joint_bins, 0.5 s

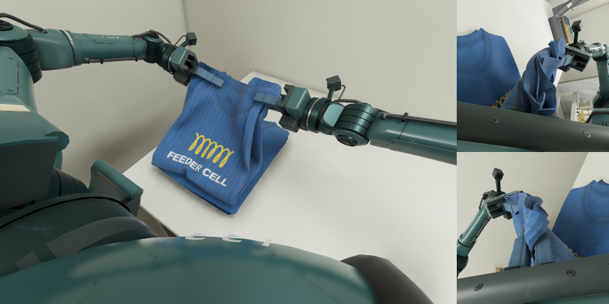R joints 94 8 -111 86 63 10 84, 480 215 986, 15 97 -20, 56 -26 -79, 7. L joints 103 73 -122 75 -5 74 129, 487 345 982, 20 -93 -30, -54 -36 76, 7. Torso joints 342. Base. Head 35 49. Camera 94 44 1268, 54 37 -75, 57 -82 0

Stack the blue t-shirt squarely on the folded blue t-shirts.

145 102 81 93 125 165 191 0 117 104 123 101 128 128 145 0 128 128 128 128 128 128
